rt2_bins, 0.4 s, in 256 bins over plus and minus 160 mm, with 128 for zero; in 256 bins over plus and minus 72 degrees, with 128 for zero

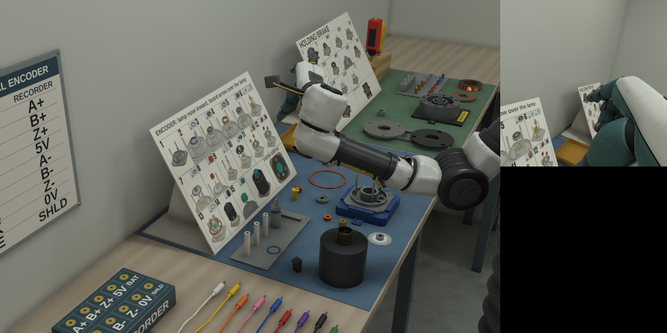R 505 -435 309, 33 -70 -64, -28 -72 64, 72, tips 15 -12 123, 15 106 124, 6 44 75, -10 40 66, -21 39 60. Base. Camera 622 848 797, -2 -89 -46, -100 3 0

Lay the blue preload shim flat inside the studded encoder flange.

0 144 164 68 163 141 128 64 128 128 128 128 128 128 128 128 128 128 128 128 128 128 128 128 128 128
